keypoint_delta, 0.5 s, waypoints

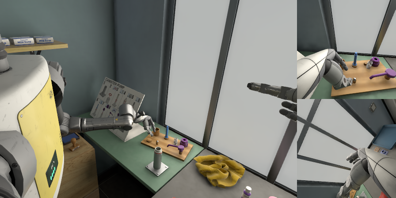R 281 146 379, -29 9 95, 89 41 23, 104, tips 9 -10 133, 25 112 135, 7 113 135, -11 113 131. L 52 654 956, 51 84 -19, -35 -1 -94, 15, tips 15 -28 134, 16 -73 135, 7 -47 80, -11 -43 72. Base. Camera 1598, 2 41 91, 100 -4 0

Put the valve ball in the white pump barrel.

R500500499i500500500r500500500 L524547490502502506499501498t500500500i500500500m500500500r500500500 B500500500
